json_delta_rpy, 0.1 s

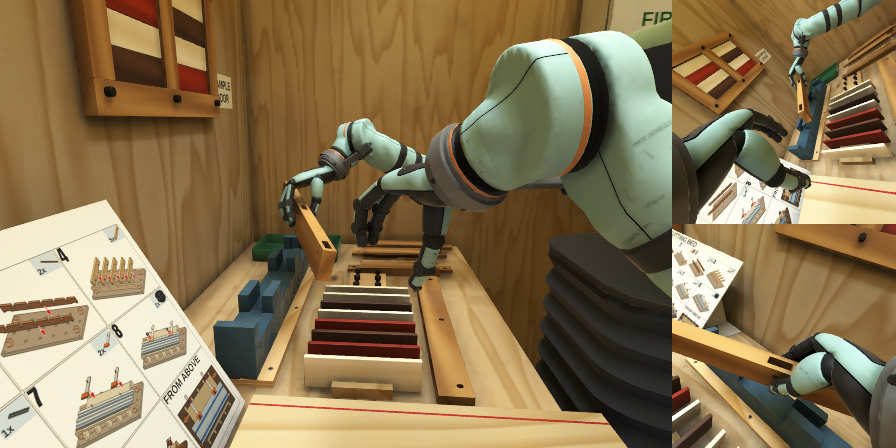R 582 -145 177, 4 46 -89, 97 21 15, 16, tips 9 27 106, 18 54 107, 3 56 107. L 433 205 227, 23 -26 -94, -60 72 -34, 59, tips 12 -4 105, 17 -75 106, 4 -75 105. Base. Camera 451 593 353, 9 -97 -24, -100 -9 -1

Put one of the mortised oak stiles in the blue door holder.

{"right": {"position": {"x": 6.7, "y": -1.0, "z": -0.5}, "rotation": {"roll": -0.4, "pitch": 2.3, "yaw": -3.1}, "grip": 0.01}, "left": {"position": {"x": 0.3, "y": -0.2, "z": -0.1}}}
